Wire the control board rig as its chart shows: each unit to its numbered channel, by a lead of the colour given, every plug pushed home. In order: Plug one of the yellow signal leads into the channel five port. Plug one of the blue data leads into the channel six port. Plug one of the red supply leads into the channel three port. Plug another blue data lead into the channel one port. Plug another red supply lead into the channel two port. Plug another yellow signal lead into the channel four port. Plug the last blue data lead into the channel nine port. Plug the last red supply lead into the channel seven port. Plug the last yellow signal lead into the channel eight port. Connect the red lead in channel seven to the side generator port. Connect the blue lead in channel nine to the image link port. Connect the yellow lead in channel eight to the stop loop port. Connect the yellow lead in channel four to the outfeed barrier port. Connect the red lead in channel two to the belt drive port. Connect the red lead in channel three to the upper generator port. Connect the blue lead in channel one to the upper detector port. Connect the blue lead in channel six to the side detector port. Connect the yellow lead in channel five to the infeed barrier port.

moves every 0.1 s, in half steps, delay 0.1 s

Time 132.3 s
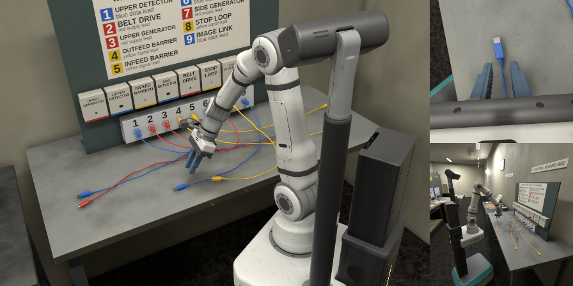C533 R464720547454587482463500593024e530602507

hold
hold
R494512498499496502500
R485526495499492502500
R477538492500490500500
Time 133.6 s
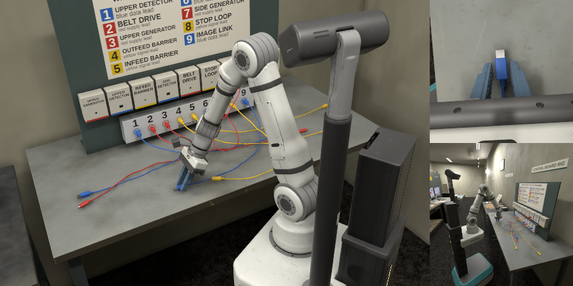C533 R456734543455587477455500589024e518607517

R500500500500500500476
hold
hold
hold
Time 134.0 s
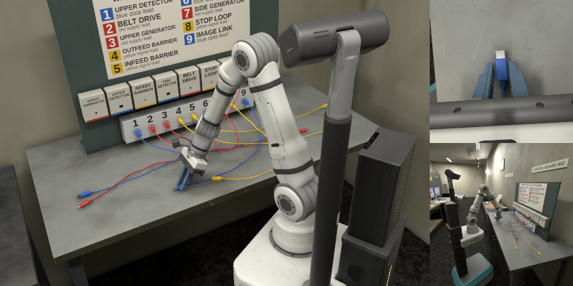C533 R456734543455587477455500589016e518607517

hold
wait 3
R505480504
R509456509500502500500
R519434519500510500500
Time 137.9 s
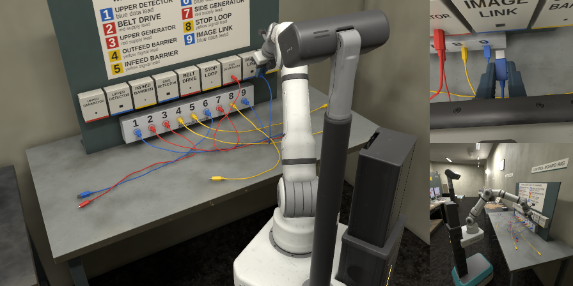C533 R531686661476587544588500547015e546617544

R496506507502500501500
hold
R501498498
hold
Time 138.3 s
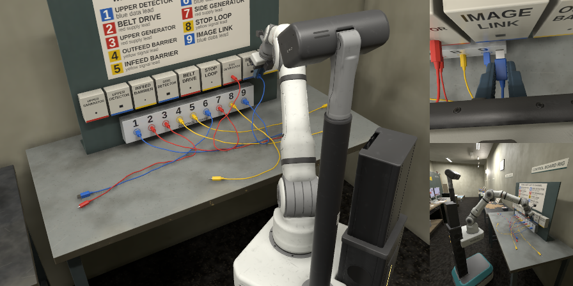C533 R530688664476586545589500546015e546619547

R499500502
R498500506
R497500509
R496498511
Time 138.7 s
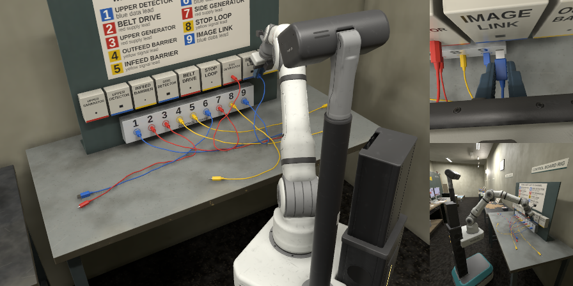C533 R529688665476586545589500546015e546620547

R496498511
R496500511
R496500511
R497498509
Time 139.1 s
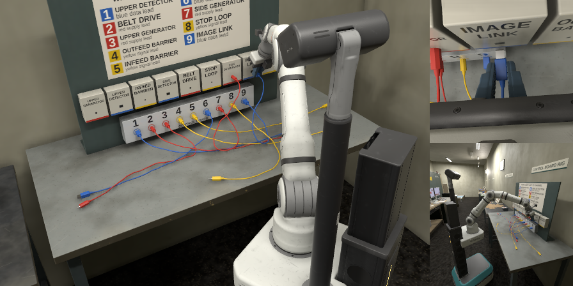C533 R529688667476586545589500547015e545621549

R495498509
R495500509
R494502511
R494500511
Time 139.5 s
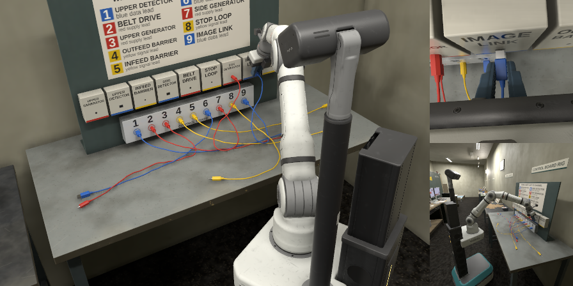C533 R528688669476586545589500547015e545623551

R494498511
R494498513
R494498513
R493500515
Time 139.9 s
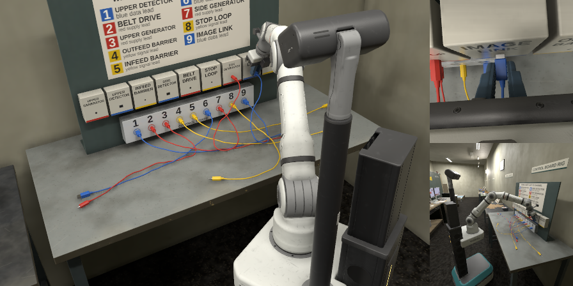C533 R527688670476587544589501546015e544624553

R491500516
R491500516
R491500514
hold
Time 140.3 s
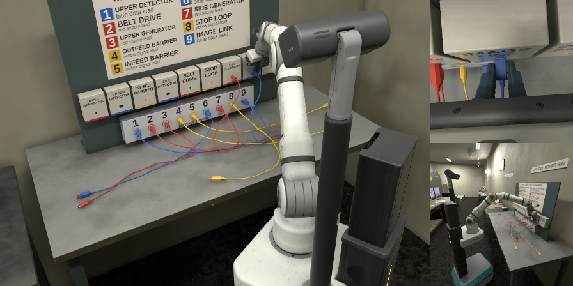C533 R526688672477587544589501547015e544626554

hold
R496500505
R500500500
R501500498
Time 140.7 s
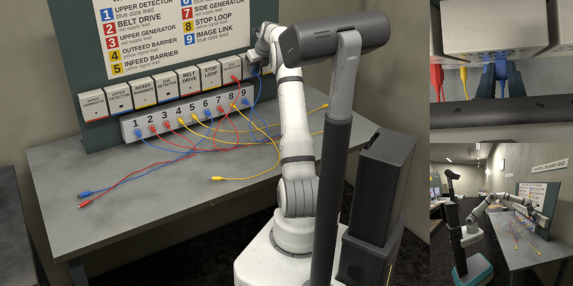C533 R526688672477587544589500546015e544626554

hold
R501498498
hold
R501498498500500500512
hold
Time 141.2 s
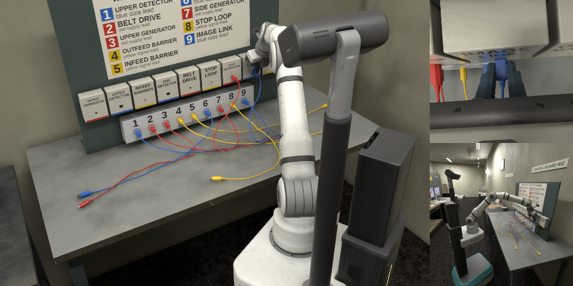C533 R526688672476586545589500546015e544625553

hold
hold
R501498498
R506484489
R511468479
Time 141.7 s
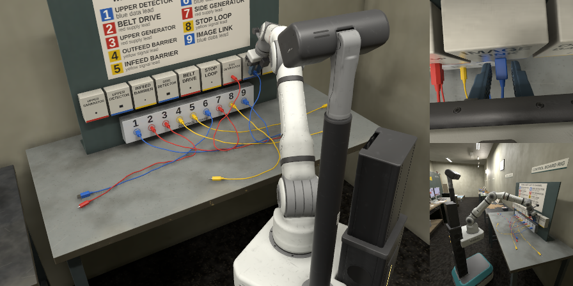C533 R526688671476586545589500546027e544624553

R520458460
R527456444500498500500
R532464424500492500500
R529476408500482500500
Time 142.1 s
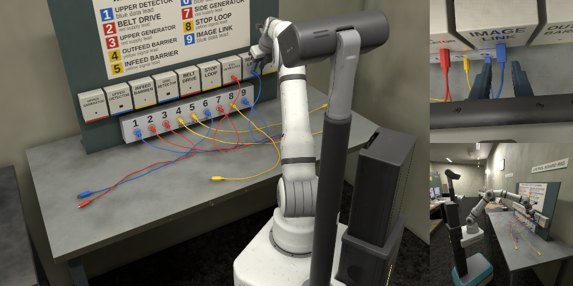C533 R530681664476586545588500547027e546618546

R513494399498474499500
R493508394498468499500
R476522395498466499500
R467530396500466500500
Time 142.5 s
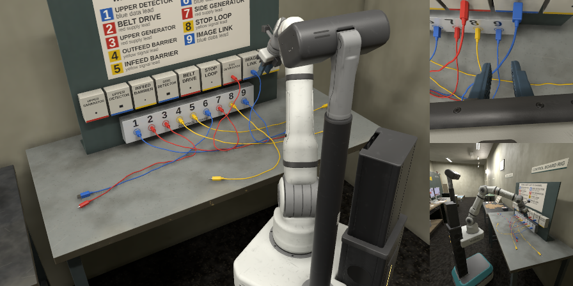C533 R533679644469586540580500561027e548608530

R462534399498466499500
R460534400498464499500
R459534402498464499500
R459536402500466500500
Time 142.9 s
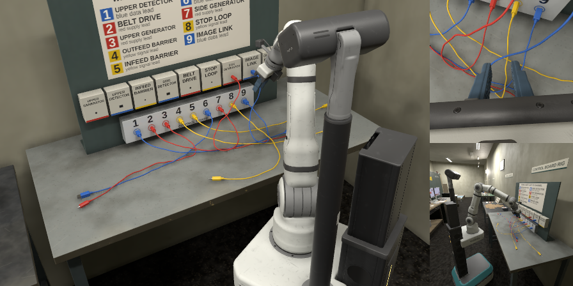C533 R526685623461586532562500578027e547603517

R459536402500466500500
R460536400498466499500
R461536401498466499500
R461538401497466501500
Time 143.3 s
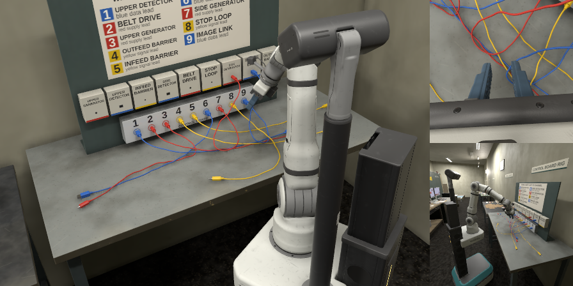C533 R518693602455587521542499591027e546601507

R461538403497464501500
R460540404500464500500
R459544408500466500500
R456548410500466500500
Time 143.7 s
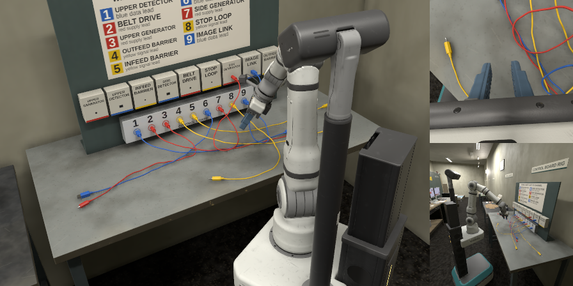C533 R510701582451587509518500598027e545599499

R455554415498466499500
R455554422498468499500
R459552434500472500500
R465546446500476500500
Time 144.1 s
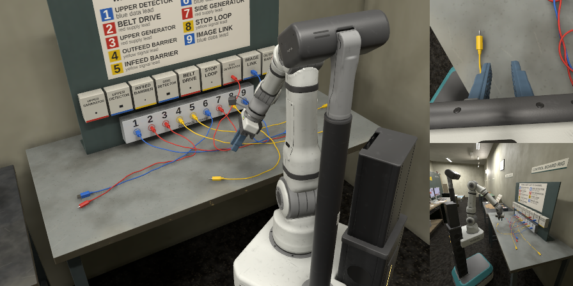C533 R501712564450587497494500600027e544599498

R473538461500482500500
R480528472497490501500
R491514484
R496504494500498500500
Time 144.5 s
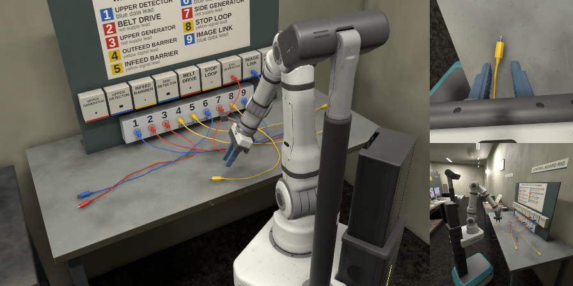C533 R495720555451587490481500598027e541600502

hold
R499500502500500500500
R500502500
R492512499
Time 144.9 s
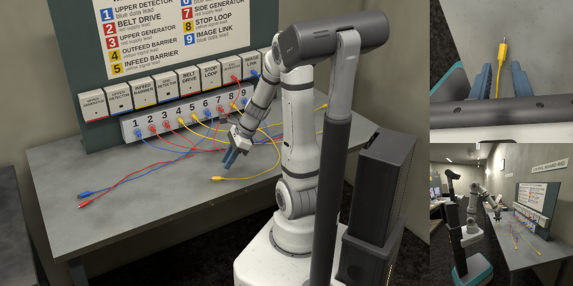C533 R494721555451587490480500598027e541600502

R484526497
R478538497500502500500
R474542496
R476540496
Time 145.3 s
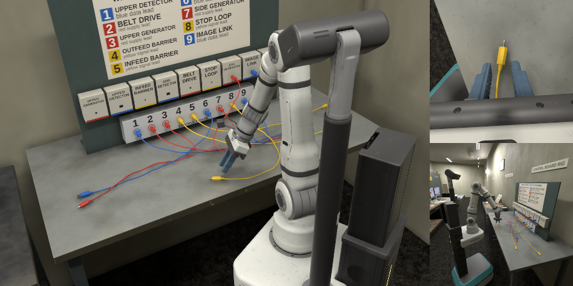C533 R491725554451587490481500598027e539601507

R480536497
R484528497
R488520498
R494510500
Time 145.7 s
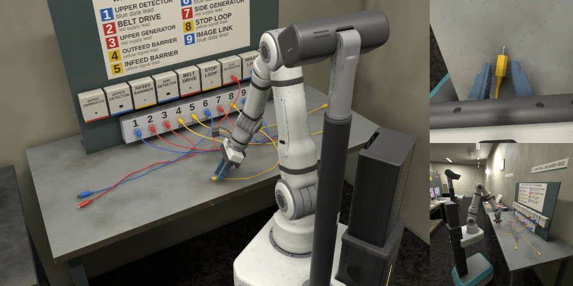C533 R487733553451587490481501598027e535603514

hold
hold
R500500500500502500473
hold
R501500498500500500500
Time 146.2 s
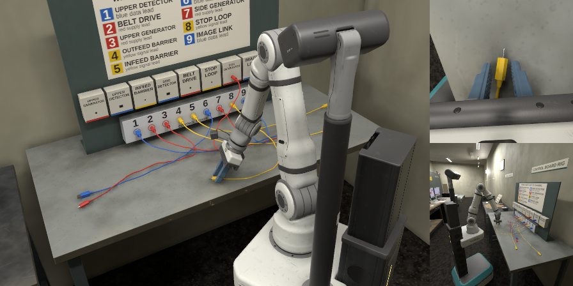C533 R486734553451587491482500598027e534604515

hold
hold
R500500500
hold
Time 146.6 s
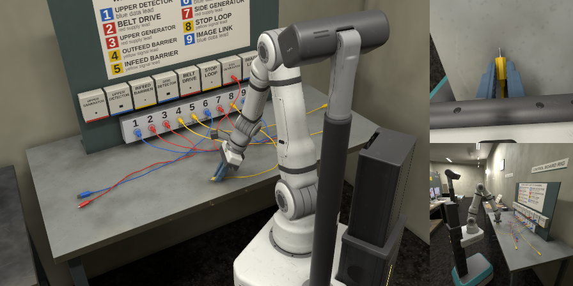C533 R486734553451587491482500598013e534604515

hold
R501480504
R501458509500502500500
R502436513500512500500
R501424517500522500500
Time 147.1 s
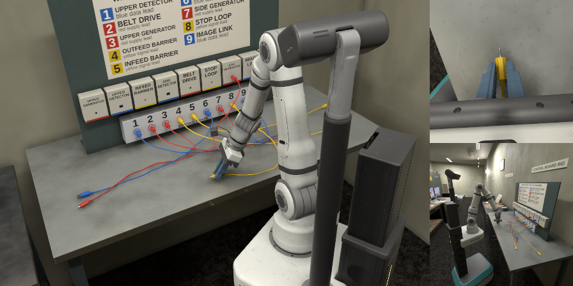C533 R486730554451587491482500598013e535602512

R501412528500530500500
R503404541500536500500
R506406557500538500500
R507414568500538500500
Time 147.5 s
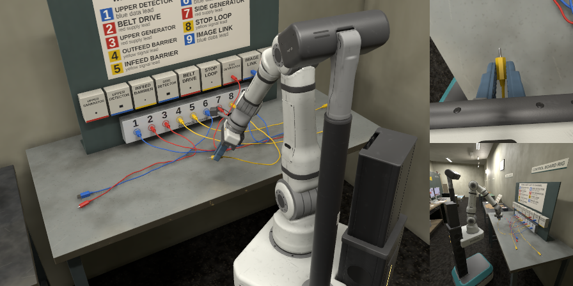C533 R487713560450587501502500600013e542599496

R509426581500538500500
R510436590500538500500
R512446597500538500500
R513452601500540500500
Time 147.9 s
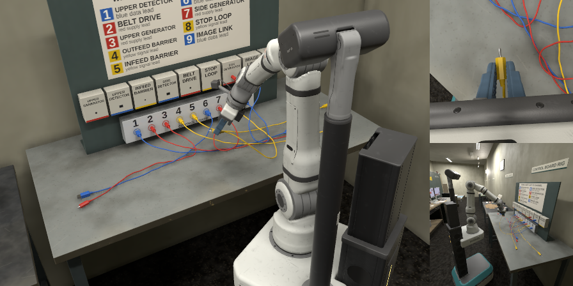C533 R488697576452587514529500596013e544599492

R514454604502540501500
R514456602502538501500
R514458602502538501500
R514464604500538500500
